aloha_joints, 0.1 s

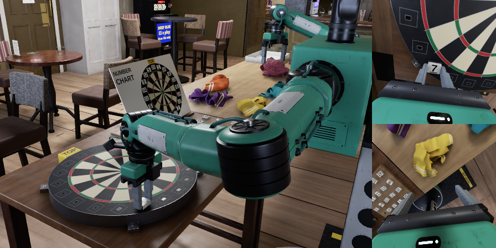R joints 104 91 -78 121 -76 112 -118, 394 -480 260, -1 0 -100, -48 -88 0, 110. L joints 84 94 -95 121 84 -79 28, 406 501 39, 0 1 -100, 1 -100 -1, 33. Torso joints 577. Base. Camera -65 1085 545, 47 -80 -37, -86 -52 2
[1.461, 1.639, -1.666, 2.111, 1.462, -1.387, 0.492, 0.30, 1.813, 1.581, -1.357, 2.110, -1.328, 1.954, -2.065, 1.00, 0.577, 0.000, 0.000, 0.000]

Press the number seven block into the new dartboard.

[1.449, 1.632, -1.674, 2.105, 1.453, -1.370, 0.495, 0.21, 1.813, 1.579, -1.357, 2.109, -1.328, 1.954, -2.064, 1.00, 0.577, 0.000, 0.000, 0.000]
